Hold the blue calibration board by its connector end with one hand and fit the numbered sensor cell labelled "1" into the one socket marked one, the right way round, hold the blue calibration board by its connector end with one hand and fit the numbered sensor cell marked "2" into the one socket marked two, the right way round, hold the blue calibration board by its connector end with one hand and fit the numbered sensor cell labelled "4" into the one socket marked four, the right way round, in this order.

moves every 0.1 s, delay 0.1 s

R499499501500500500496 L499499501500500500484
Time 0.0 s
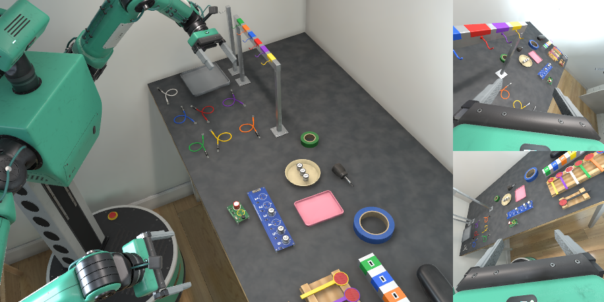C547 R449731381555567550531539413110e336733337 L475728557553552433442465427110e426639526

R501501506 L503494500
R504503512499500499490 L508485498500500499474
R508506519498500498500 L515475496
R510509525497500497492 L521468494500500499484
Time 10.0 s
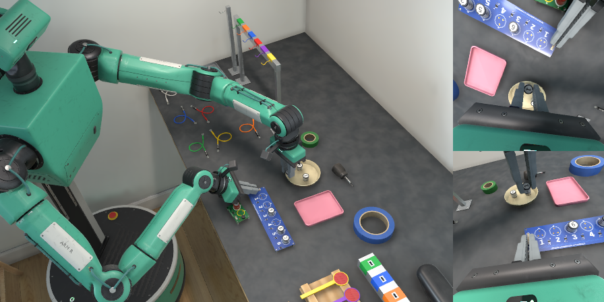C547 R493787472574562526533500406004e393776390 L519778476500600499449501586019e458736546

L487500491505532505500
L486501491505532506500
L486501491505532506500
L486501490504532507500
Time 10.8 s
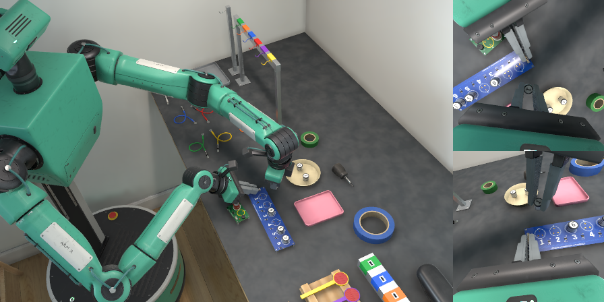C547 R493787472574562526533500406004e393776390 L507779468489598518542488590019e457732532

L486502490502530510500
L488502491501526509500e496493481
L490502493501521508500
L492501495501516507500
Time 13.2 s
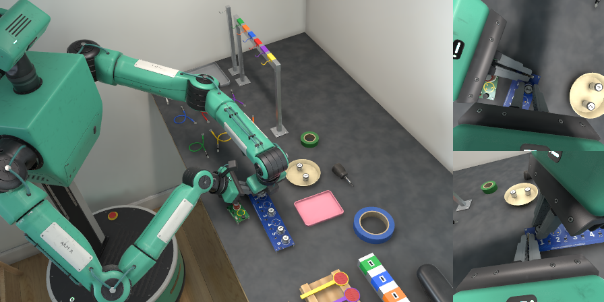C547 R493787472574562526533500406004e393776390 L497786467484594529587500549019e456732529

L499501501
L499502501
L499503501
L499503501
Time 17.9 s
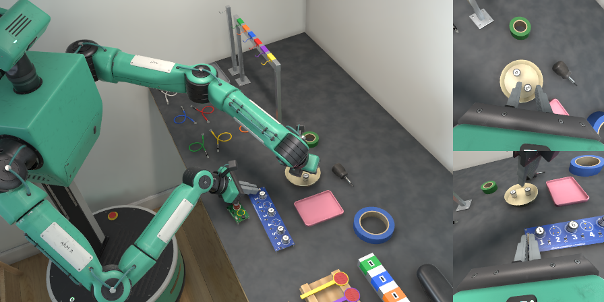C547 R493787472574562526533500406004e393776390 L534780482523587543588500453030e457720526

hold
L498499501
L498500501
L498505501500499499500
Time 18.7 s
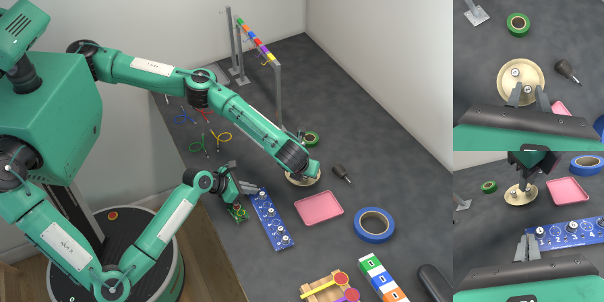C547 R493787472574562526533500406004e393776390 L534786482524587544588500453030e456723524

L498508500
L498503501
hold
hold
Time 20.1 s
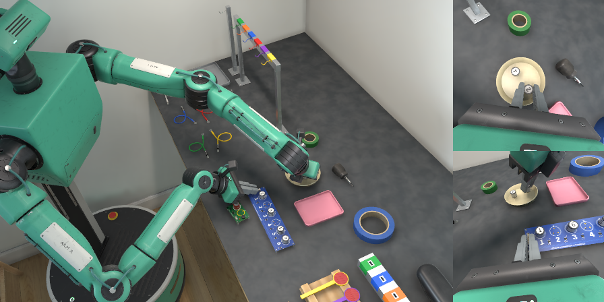C547 R493787472574562526533500406004e393776390 L534786482524587544589498455019e456724524

L493485498488480495500
L491491496485474493500
L490495495484470493500
L489496495485469495500
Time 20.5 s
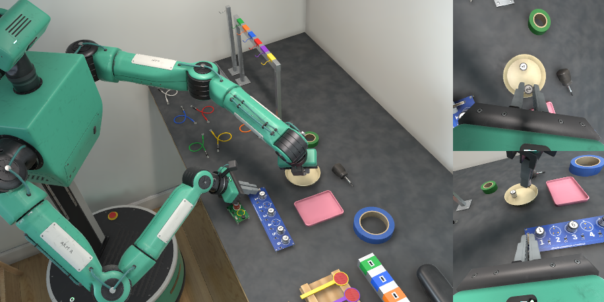C547 R493787472574562526533500406004e393776390 L531780480519592534598484488019e458720530

L489496495485469496500
L490496495486469497500
L490495495486468498500
L489496494487468499500
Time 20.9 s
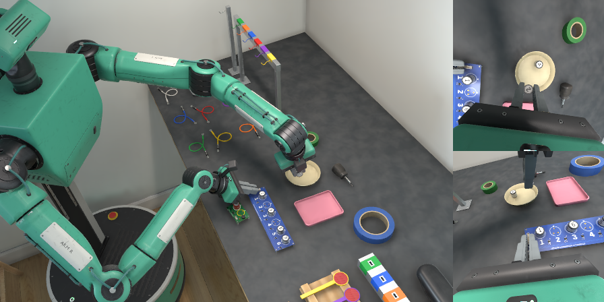C547 R493787472574562526533500406004e393776390 L527779478511597521591482537019e459723536

L489497494487468500500e501505509
L489497494488468501500
L489497494489468502500
L488499494489468504500
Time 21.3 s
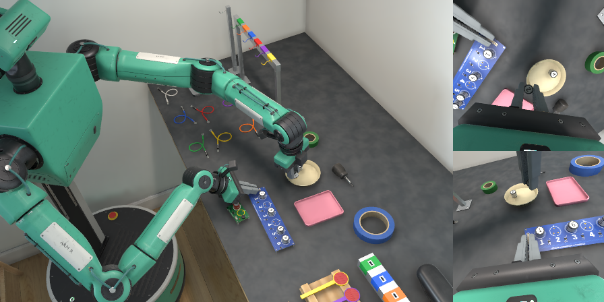C547 R493787472574562526533500406004e393776390 L522778475504600507562492578019e460725542

L488499493489467505500
L488499493490467506500
L487500492491468507500e498511506
L487501492492468508500e497511507
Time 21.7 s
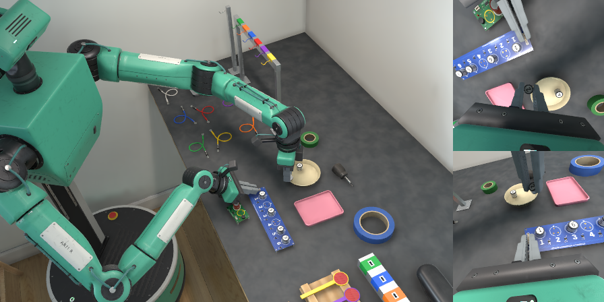C547 R493787472574562526533500406004e393776390 L518778472496600492518509598019e459731546

L486501493492468510500e497513507
L486502492492468511500e496515506
L486502492493468512500
L486502492493469513500
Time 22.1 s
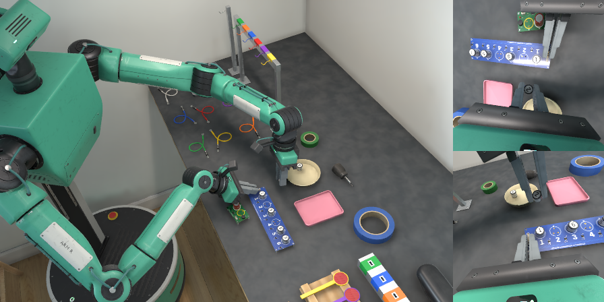C547 R493787472574562526533500406004e393776390 L512779469488597478469518593019e458736551

L486503492494469514500
L486503491495470515500
L487502491495472515500
L488502493496475514500
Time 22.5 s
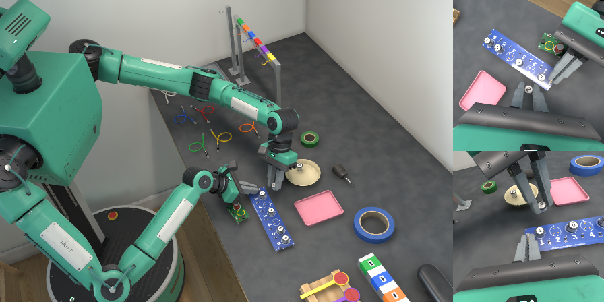C547 R493787472574562526533500406004e392776390 L506780465481591464428512568019e456744553

L490502495497479513500e496510503
L492501495498485510500
L495500497499492506500
hold
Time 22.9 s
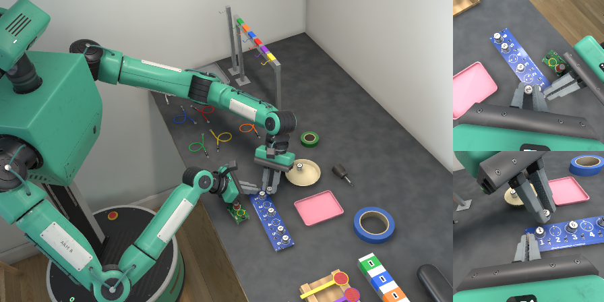C547 R493787472574562526533500406004e393776390 L503781463477587456411500545019e454749555

hold
hold
L498500498
L496501495
L495501491
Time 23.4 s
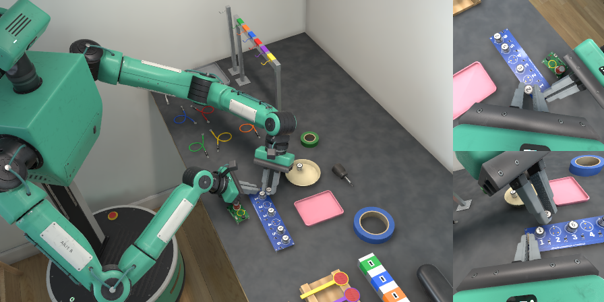C547 R493787472574562526533500406004e393776390 L503781463477586455410499544019e454749555

L494501489
L494503489500500499500
L495504491
L497504495
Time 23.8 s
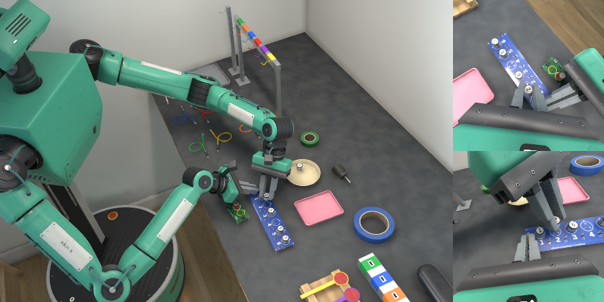C547 R493787472574562526533500406004e393776390 L500782458477587455410499545019e453750553

L499504498
L499504500
L499503500
L499503501
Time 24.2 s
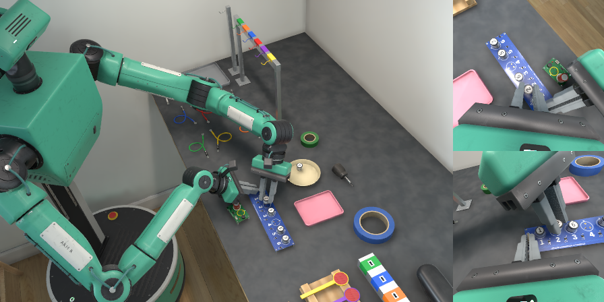C547 R493787472574562526533500406004e393776390 L500785457478587455410500544019e453751551

L498503500
L498502500
L499501500
L500501501
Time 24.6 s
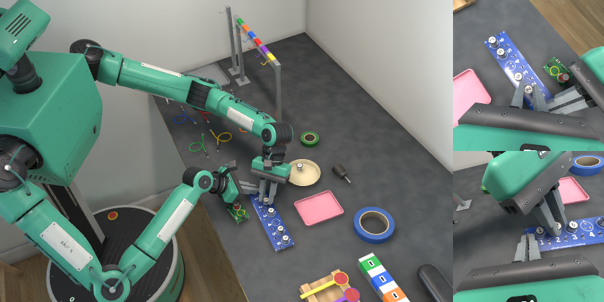C547 R493787472574562526533500406004e393776390 L500786457478587455410500545019e453752551

L499502501
L499502500
L499502500
L499503501
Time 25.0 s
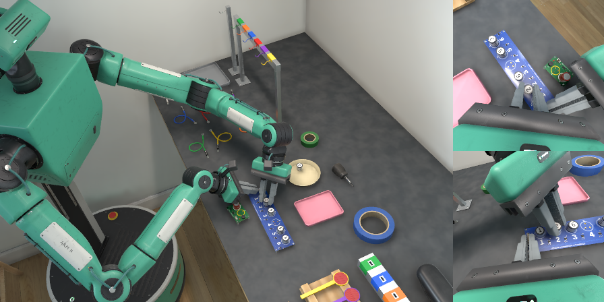C547 R493787472574562526533500406004e393776390 L500787457478587455410500544019e452752552

L499504501
L499505501
L499506501
L499508501
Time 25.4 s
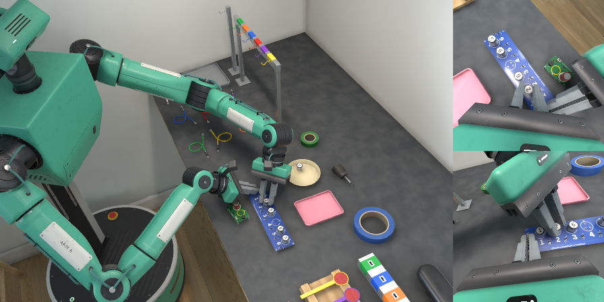C547 R493787472574562526533500406004e393776390 L500788457478586455411500545019e452753552

L499508501
L499507501
L499507501
hold
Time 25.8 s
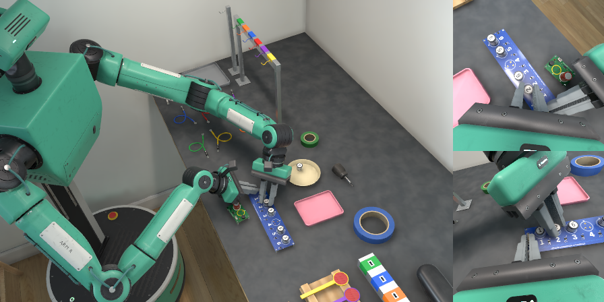C547 R493787472574562526533500406004e393776390 L500788457477586455411500545019e452753551

hold
L499501501
L499499501501499500510
L499498501501499500507
L499497500500500500500
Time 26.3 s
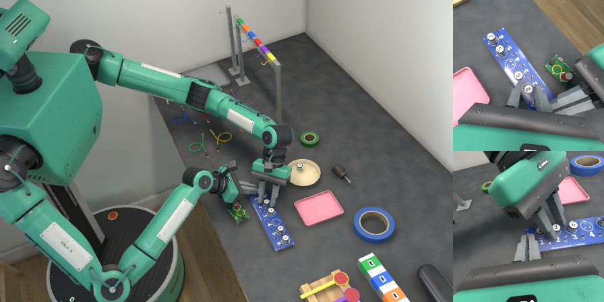C547 R493787472574562526533500406004e393776390 L500789457478587455410499544028e452753551

L499498500
hold
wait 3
L498493501
L499487501
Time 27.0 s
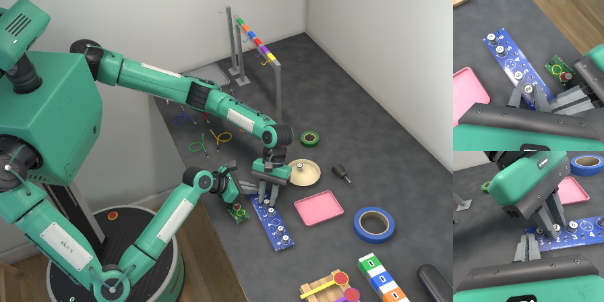C547 R493787472574562526533500406004e393776390 L500789457477587455410499544026e452753551

L500481502500502498500
L502479504500505495500
L507483511501512488500
L512489517502519481500e506485513
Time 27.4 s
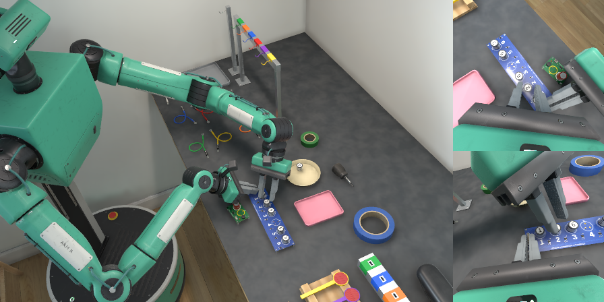C547 R493787472574562526533500406004e393776390 L501782458479587456412503547026e453750552

L514492520504523478500
L514493521505524478500
L514493520505524479500
L515494520506524480500
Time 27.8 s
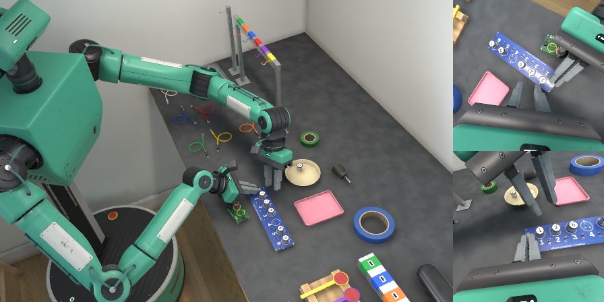C547 R493787472574562526533500406004e393776390 L507778466494593464436524573026e456744559

L514493520508525481500
L514494520510525482500
L513495519511526483500
L513495519512526484503
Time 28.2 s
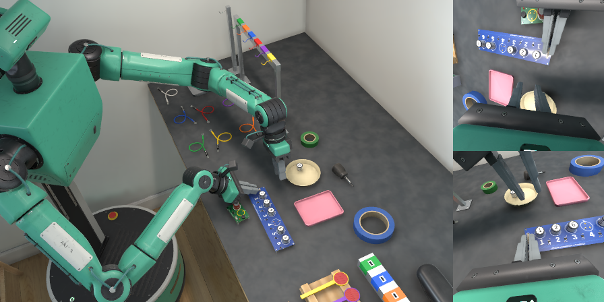C547 R493787472574562526533500406004e393776390 L514776474509596473475529592026e457740564

L511496517513526487500
L511496515514527489500e504484501
L510498515516527491500e504484499
L509498514517527493500e504486495
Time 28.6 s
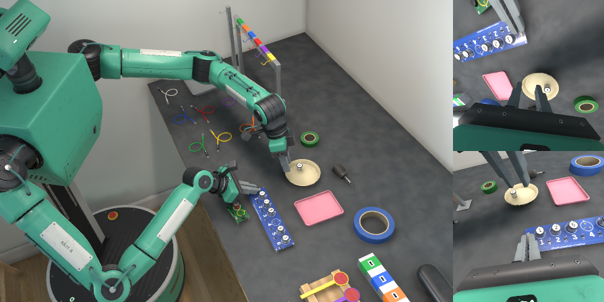C547 R493787472574562526533500406004e393776390 L520775481520597484519512597029e458734567

L508500512518527495500e504486492
L508500510518526497500
L507500509518526500500
L505501509519526503500
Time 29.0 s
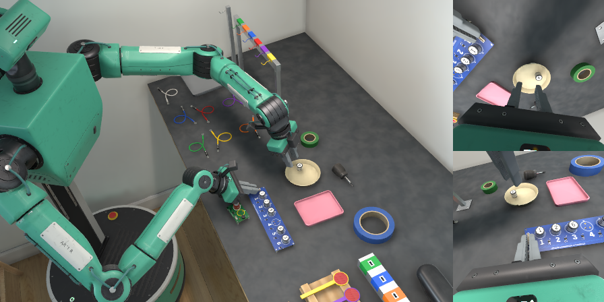C547 R493787472574562526533500406004e393776390 L524775487525597499556486582029e460728565

L504502507519526505500
L504504507519525507500
L503504506518525509500
L502504505518525510500
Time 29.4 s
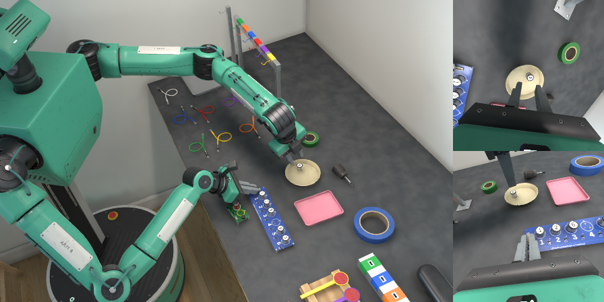C547 R493787472574562526533500406004e393776390 L527776490522596517584473548029e461723557

L503503505518525511500
L503503505517524512500
L502504505516522513500
L502503505515520513500
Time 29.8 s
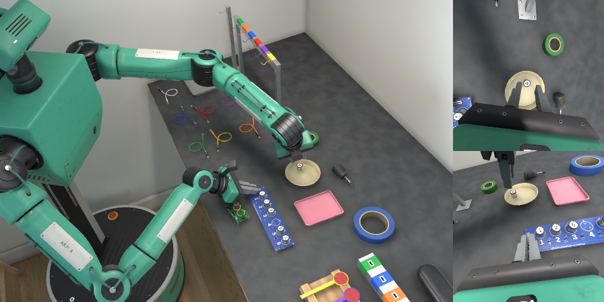C547 R493787472574562526533500406004e393776390 L528779492515592535598481507029e461720545

L501502504512516511500
L501501503508512509500
L500500502504507505500
hold
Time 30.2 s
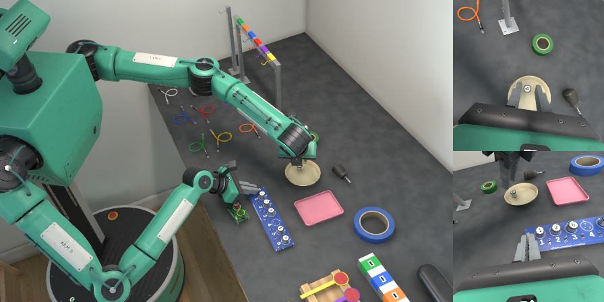C547 R493787472574562526533500406004e393776390 L530780494510587548598499480029e459720534

hold
L499506501500500499500
L499514501
L499518500501500499500
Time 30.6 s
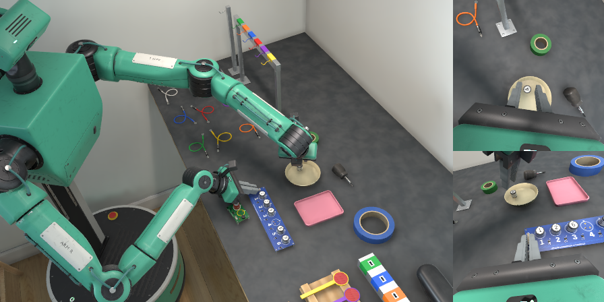C547 R493787472574562526533500406004e393776390 L530780494510587548598501478029e459721533

L498516500
L498512500e497505492
L499508501
hold
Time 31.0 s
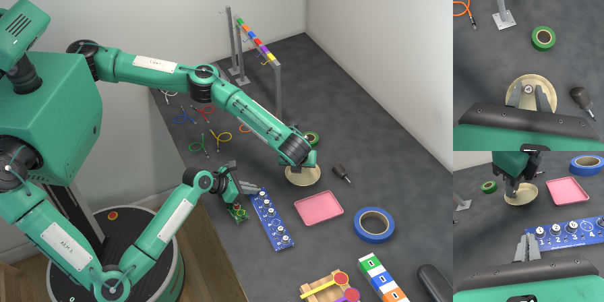C547 R493787472574562526533500406004e393776390 L530788494511586549598500478029e458724531

L498501501
L498499501499500500471
hold
hold
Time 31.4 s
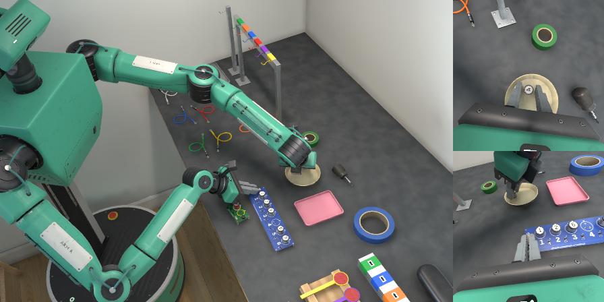C547 R493787472574562526533500406004e393776390 L530790494511586549598500478028e458724531

hold
hold
hold
L499492501
L499485500500499499500
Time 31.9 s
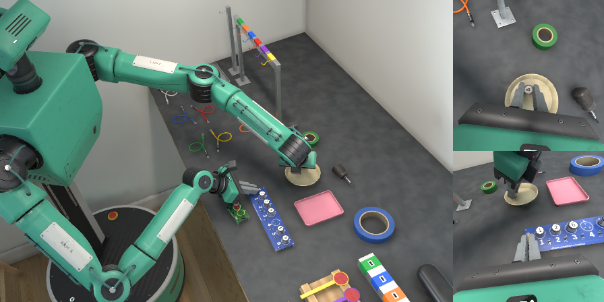C547 R493787472574562526533500406004e393776390 L530789494511587549598500478019e458724532

L497480498497494497500
L495480495494487494500
L494485491490480491500
L493491488488474490500
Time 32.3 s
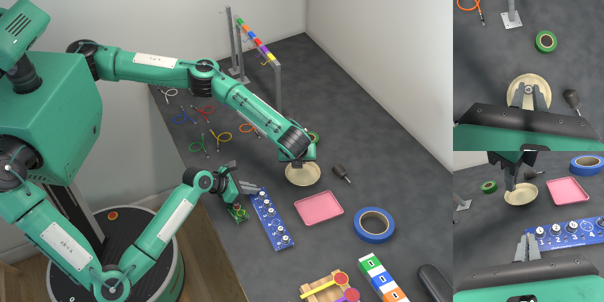C547 R493787472574562526533500406004e393776390 L529782492511589545599492492019e459721534

L492494487487470490500
L492495487487469491500e500501505
L492495487487469492500e500501506
L493494487487469493500e499503507
